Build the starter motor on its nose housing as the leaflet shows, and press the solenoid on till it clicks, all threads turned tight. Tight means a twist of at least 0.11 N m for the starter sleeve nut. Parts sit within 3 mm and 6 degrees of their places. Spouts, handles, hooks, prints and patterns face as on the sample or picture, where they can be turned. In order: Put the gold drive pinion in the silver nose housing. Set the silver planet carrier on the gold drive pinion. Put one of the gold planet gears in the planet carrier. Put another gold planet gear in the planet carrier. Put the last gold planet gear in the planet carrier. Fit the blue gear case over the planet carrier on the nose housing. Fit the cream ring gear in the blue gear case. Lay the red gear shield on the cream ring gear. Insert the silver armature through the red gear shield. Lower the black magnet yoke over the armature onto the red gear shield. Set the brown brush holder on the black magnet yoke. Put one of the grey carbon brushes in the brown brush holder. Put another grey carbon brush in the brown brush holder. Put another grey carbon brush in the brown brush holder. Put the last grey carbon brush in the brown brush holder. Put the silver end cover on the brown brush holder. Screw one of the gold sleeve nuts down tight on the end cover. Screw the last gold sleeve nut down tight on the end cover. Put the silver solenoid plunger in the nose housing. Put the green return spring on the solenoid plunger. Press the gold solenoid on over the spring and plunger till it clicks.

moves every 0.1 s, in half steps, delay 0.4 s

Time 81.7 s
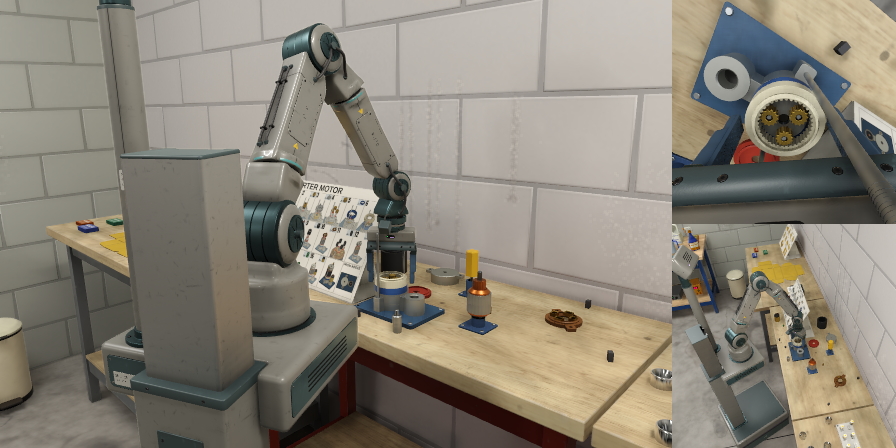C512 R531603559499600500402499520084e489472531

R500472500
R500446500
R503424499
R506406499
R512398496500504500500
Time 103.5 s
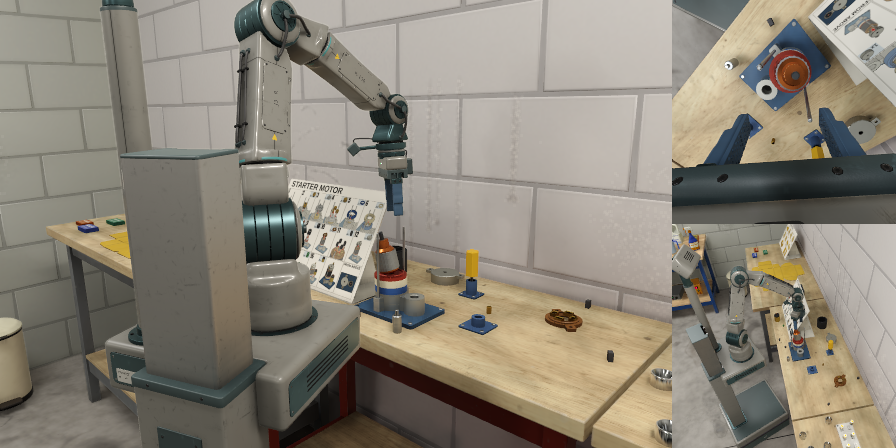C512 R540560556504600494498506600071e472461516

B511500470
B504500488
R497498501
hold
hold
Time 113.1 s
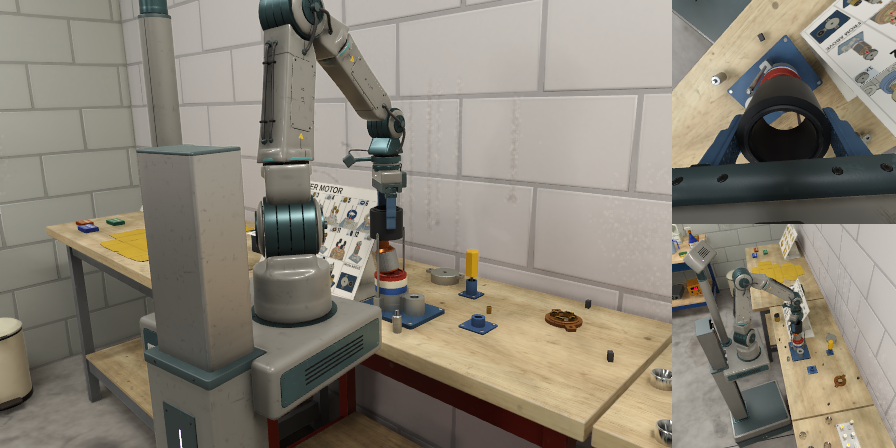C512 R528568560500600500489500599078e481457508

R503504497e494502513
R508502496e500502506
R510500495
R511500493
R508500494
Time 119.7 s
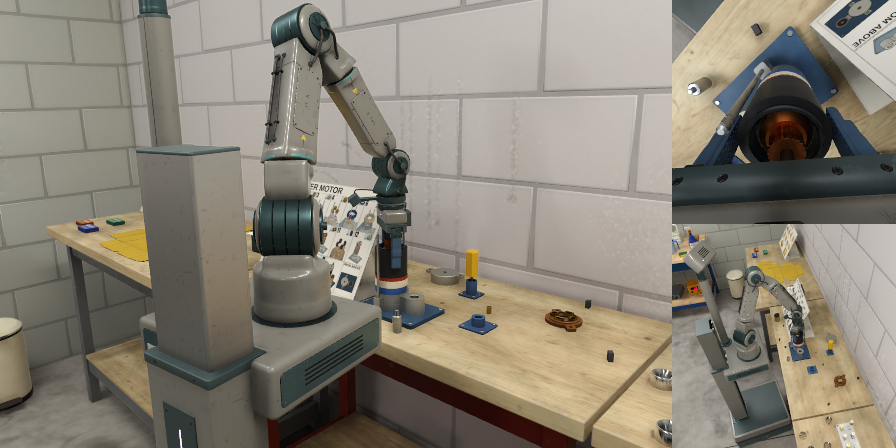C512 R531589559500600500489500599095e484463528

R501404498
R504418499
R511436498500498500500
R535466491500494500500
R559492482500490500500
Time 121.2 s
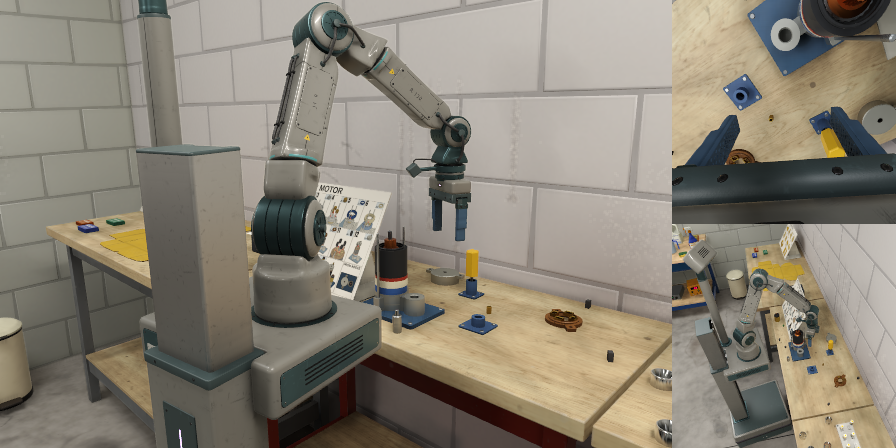C512 R567575548499600500469500595095e498466529

R589554473500486500500
R589554473501484498500
R589554473501486498500
R589556473501486498500
R587556475501486498500
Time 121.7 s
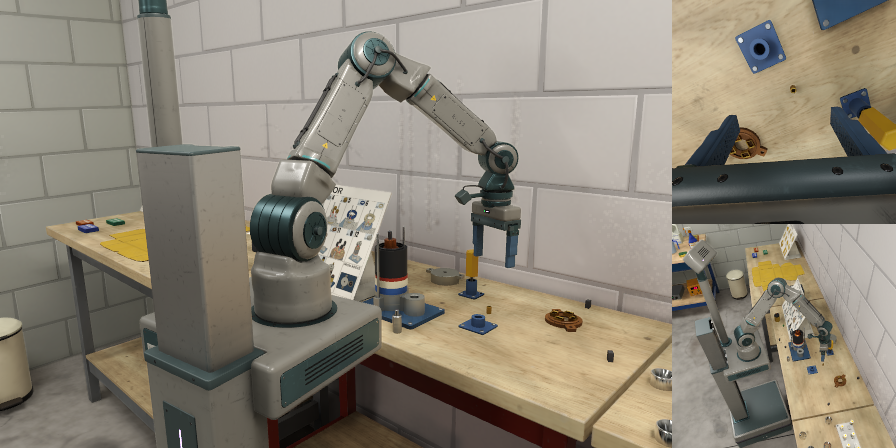C512 R592589541499600500457500590095e521480536

R582552477500486500500e568568492
R570542480500490500500e556562492
R556534483501492498500
R537522489501494498500
R522514493
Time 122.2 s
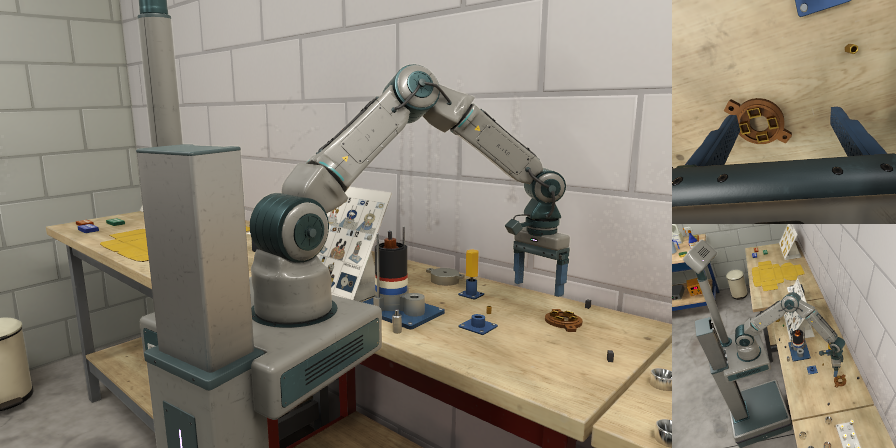C512 R617605533499600500444500583095e542497534

R509506499
R503502499
hold
hold
R500506500
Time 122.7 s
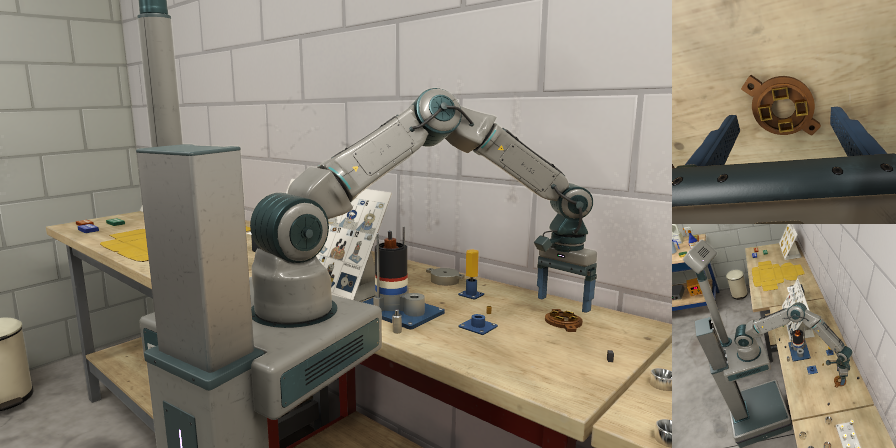C512 R624610531500600500442500581095e549506532

R502512501500498500500
R502524501
R502532501
R500534500
R500528500
R500520500
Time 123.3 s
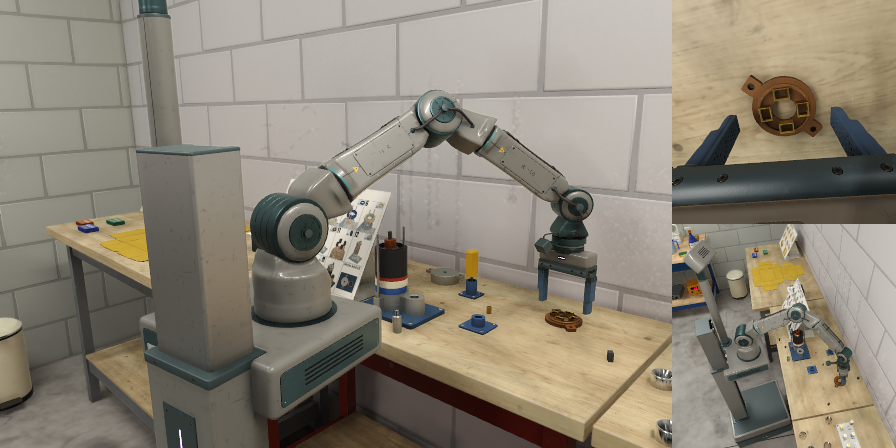C512 R625612531500600500441500581095e550507532

R499512502
hold
hold
R500500500
hold
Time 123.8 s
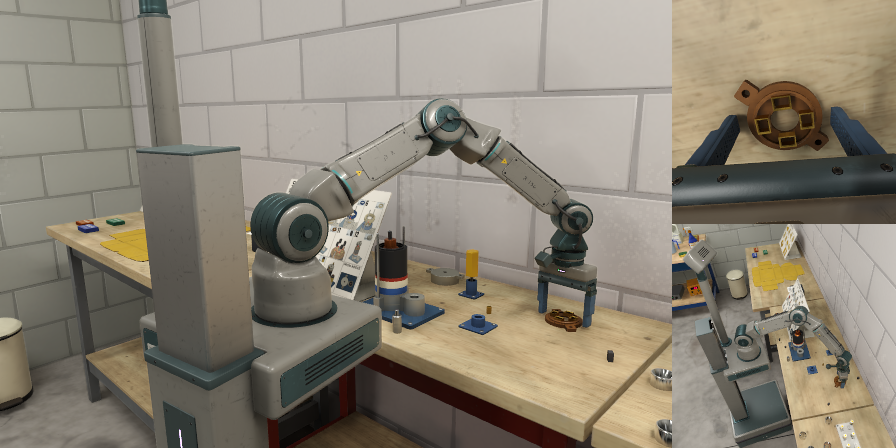C512 R625619531500600500441500581095e552511532

R500500500500500500460
R500500500500500500460
R498500499500500500460
R500500500500500500490
R500498500500500500490
R500488500500500500490
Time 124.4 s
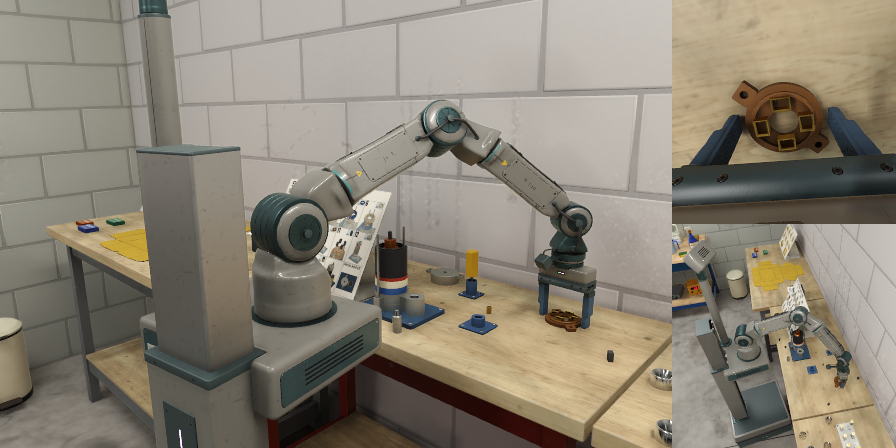C512 R625619532500600500441500581077e552511532

R497472501
R484450505500504500500
R465434509500508500500
R444426515500512500500
R430428520500516500500e430428519
R420432524500518500500e423430520
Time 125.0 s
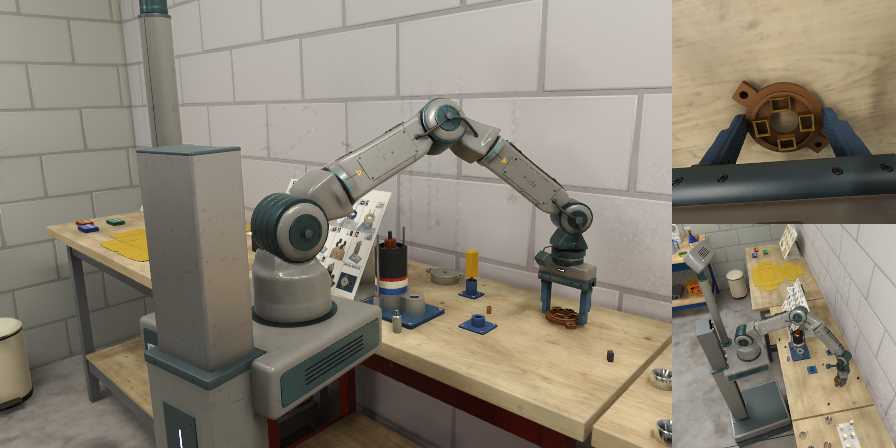C512 R624615532500600500441500581077e550507532

R416436524499518502500
R414438523499518502500
R411442525499520502500
R411444527500520500500
R409446526500520500500
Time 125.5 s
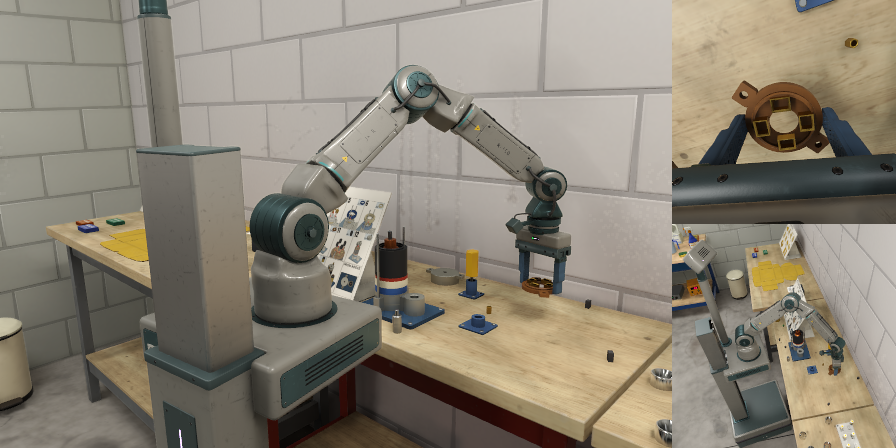C512 R605595537501600500454500589077e532488536

R409446526499520502500
R409448526499520502500
R408450528500520500500
R406452527500520500500e416460467
R406454527499522502500
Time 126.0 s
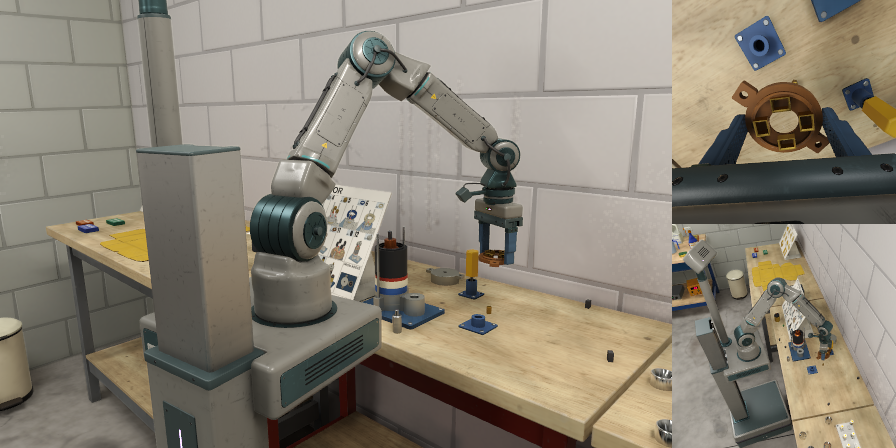C512 R581581544501600501471500596077e509472534

R406458529499522502500
R404460528500520500500
R402464526500520500500
R406472527500522500500
R415484526500520500500
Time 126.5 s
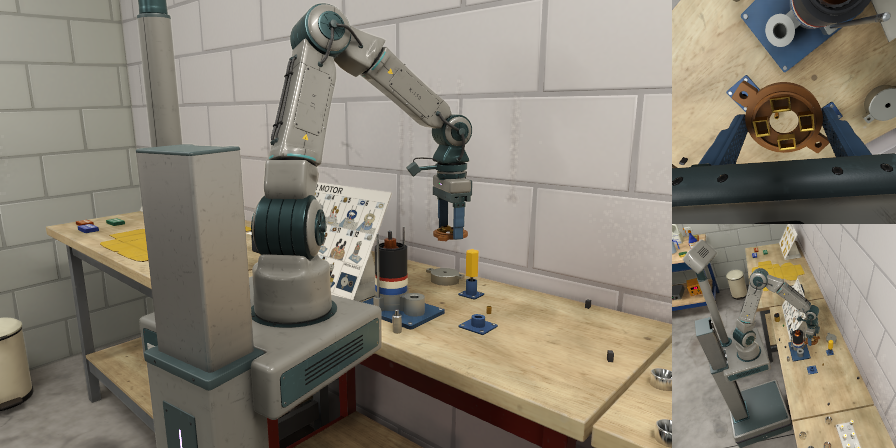C512 R559569551500600500488500599077e488462523

R436504520499514502500
R456520512501510503500
R478526507
R493522502500502500500
hold
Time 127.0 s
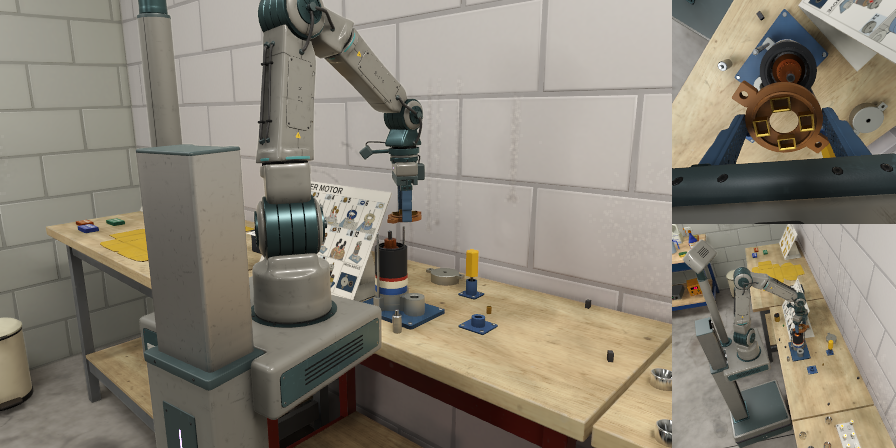C512 R533563558501600500507500600077e480457507

hold
hold
R500500500
R500506500
R500510500502500501500
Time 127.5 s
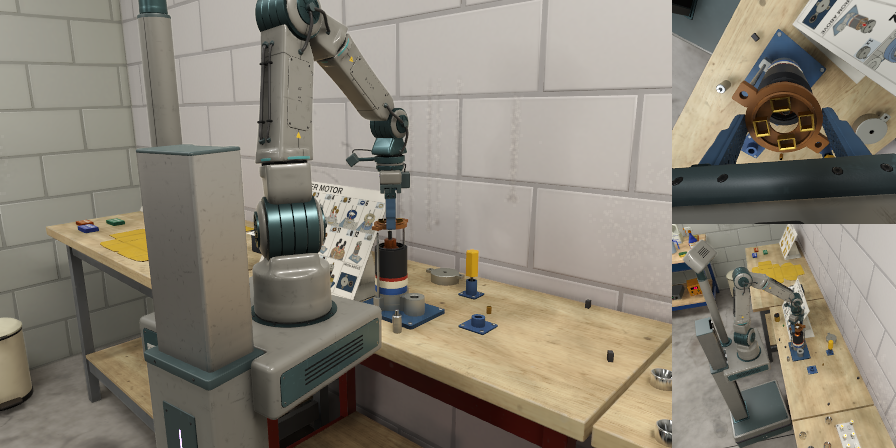C512 R531567559500600500509500600077e480457509

R501510498
R501510498
R500510500
R501512503
R500512500
R500510500
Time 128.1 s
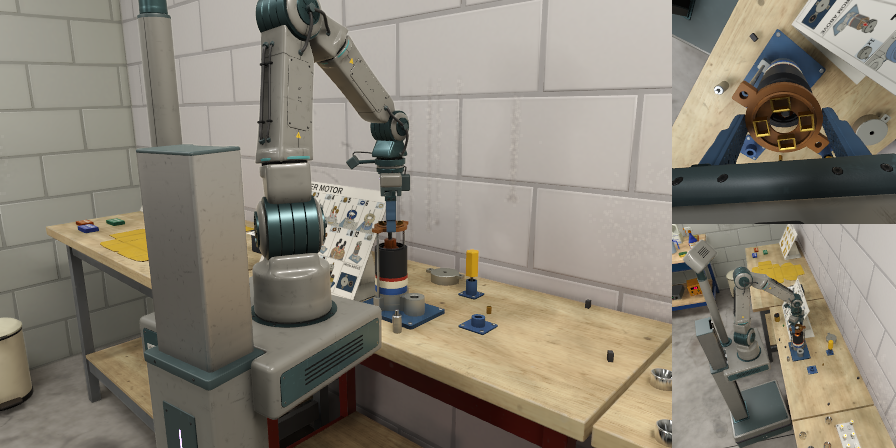C512 R531569558500600501509499600077e480457511

R500510500
R500510500
R500512500
R501512498
R501510498
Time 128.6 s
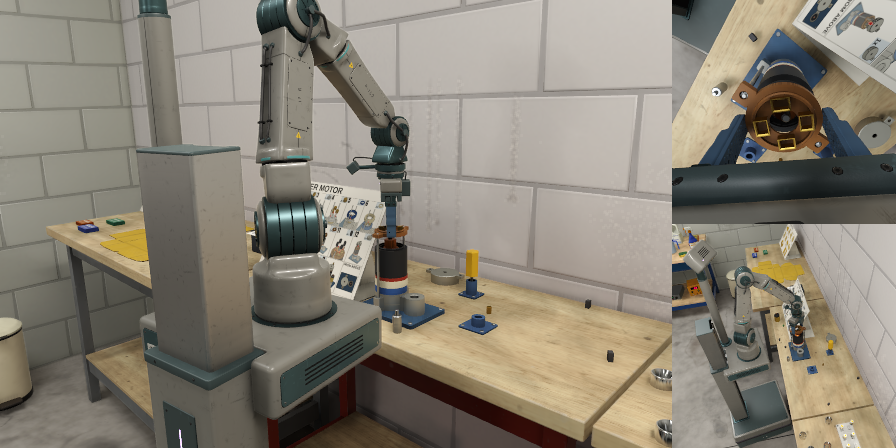C512 R531572559500600501509499600077e479458514

R500510500
R500510500
R500510500
R500510500
R500512500
